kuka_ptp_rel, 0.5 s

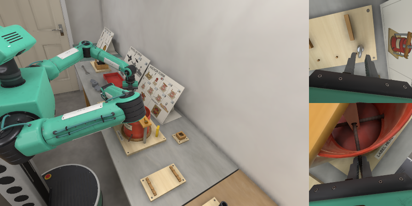R joints 105 8 -109 109 -95 85 -40, 493 13 77, 26 -22 -94, -64 -77 1, 9. L joints 103 43 -111 96 -81 78 -56, 621 245 84, 0 0 -100, 96 -27 0, 23. Torso joints 567. Base. Camera 321 -752 768, 37 72 -58, 91 -40 8

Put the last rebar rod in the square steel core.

R: PTP_REL {A1 -0.11, A2 0.17, A3 0.11, A4 0.27, A5 -0.22, A6 -0.29, A7 0.25}
R: GRIP(23.9)
L: PTP_REL {A1 -1.20, A2 0.01, A3 -0.32, A4 -0.19, A5 -0.91, A6 -1.04, A7 -0.04}
